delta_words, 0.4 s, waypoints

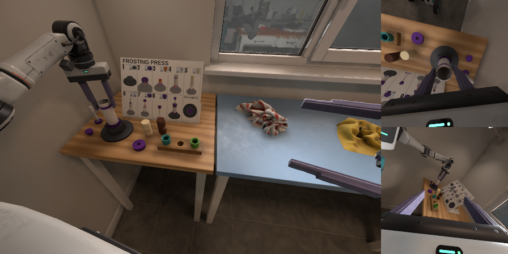R 229 205 204, -85 15 51, 41 -43 80, 128. L -362 345 505, 0 100 0, -98 0 -21, 57. Base. Camera 498, 0 68 73, 100 0 0

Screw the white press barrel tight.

R right 0 L right 1 down 1 ccw 23 B500500500
